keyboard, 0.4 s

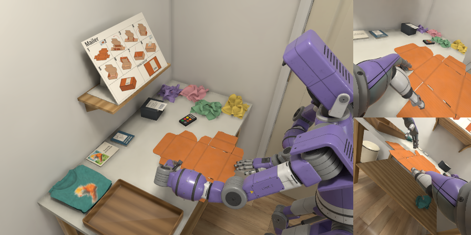R 402 1108 872, -15 99 4, -95 -15 28, 29, tips 55 104 74, 27 143 97, 5 153 102, -18 145 98. L 33 1031 844, 65 71 27, 51 -14 -85, 96, tips 15 12 123, 21 -106 124, 3 -106 126, -12 -107 122. Base. Camera 1875, 0 64 77, 100 -1 0

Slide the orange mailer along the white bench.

R> a12 r1 s5 L> a9 r5 k1 q11 l12
